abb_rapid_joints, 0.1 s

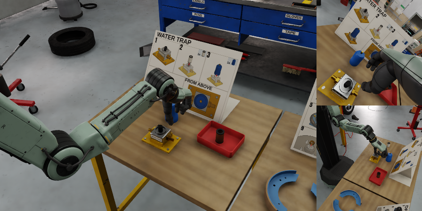R joints 5 17 87 12 -69 -19, 691 1 110, 0 0 -100, 97 22 0, 52, tips 19 21 149, 31 91 150, 8 92 150, -13 48 79. Torso joints 805. Camera 76 -555 824, 54 57 -62, 68 -73 -7
MoveAbsJ [5.2,17.2,86.9,11.6,-68.8,-19.0], vmax, fine, tool0;
g_MoveTo 51.8;
Set_thumb [19.3,20.6,148.5];
Set_index [31.1,91.2,150.1];
Set_middle [8.3,91.7,150.0];
Set_ring [-13.3,48.5,79.4];
Set_torso [805.0];

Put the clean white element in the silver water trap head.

MoveAbsJ [-0.5,14.7,90.5,8.3,-69.2,-13.0], vmax, fine, tool0;
g_MoveTo 51.5;
Set_thumb [19.9,20.9,148.5];
Set_middle [8.5,91.6,150.0];
Set_ring [-13.3,48.7,79.1];
